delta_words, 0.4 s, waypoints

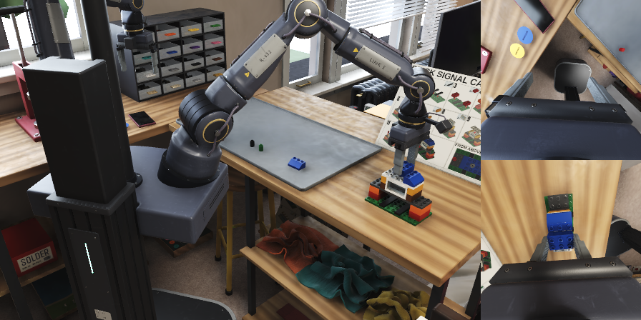R 414 571 991, 0 100 -1, -79 -1 -62, 46. L -359 431 1465, 0 100 0, 96 0 -29, 110. Base. Camera 700, -1 48 88, 100 3 0

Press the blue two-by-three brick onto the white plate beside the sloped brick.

R down 8 near 1 tipaway 0 close 10 L right 0 tipaway 0 B500500500
